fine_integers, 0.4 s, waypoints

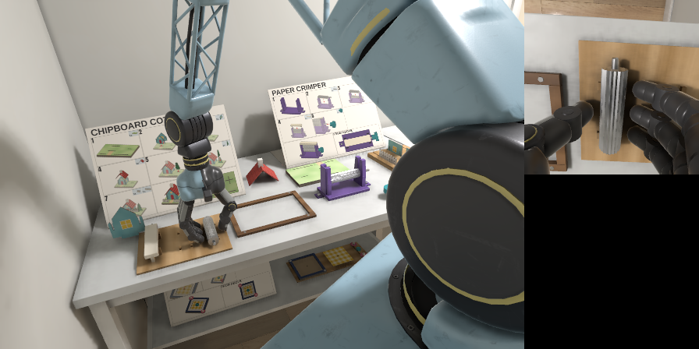R 670 -64 32, -1 0 -100, 41 91 0, 42, tips 0 -33 176, 30 32 178, 0 32 178, -30 31 178. Camera 26 262 513, 70 -56 -44, -66 -74 -10
67029,-6382,3217,-6492,-30657,-28,4165,0,-3337,17599,3034,3163,17813,0,3157,17820,-3034,3147,17821

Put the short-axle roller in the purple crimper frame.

66993,-6393,3095,-6497,-30671,-29,3349,0,-2787,17599,3034,2613,17813,0,2607,17820,-3034,2597,17821
